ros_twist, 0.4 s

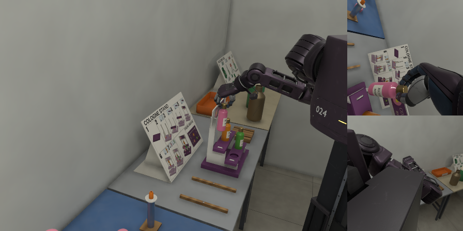R 85 -536 344, -17 -40 -90, 91 -41 1, 17, tips 13 21 104, 19 50 105, 5 51 105, -9 36 47, -18 35 43. Base. Camera 696 457 816, -33 -84 -42, -94 35 4

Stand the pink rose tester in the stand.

twist: {linear: {x: -0.175, y: -0.005, z: -0.147}, angular: {x: 0.01, y: -0.01, z: -0.19}}
gripper: {position: 0.002}
thumb: {thumb_x: 0.000, thumb_y: 0.000, thumb_z: 0.000}
index: {index_x: 0.000, index_y: 0.000, index_z: 0.000}
middle: {middle_x: 0.000, middle_y: 0.000, middle_z: 0.000}
ring: {ring_x: 0.000, ring_y: 0.000, ring_z: 0.000}
little: {little_x: 0.000, little_y: 0.000, little_z: 0.000}
cmd_vel: {linear: {x: 0.000, y: 0.000}, angular: {z: 0.000}}
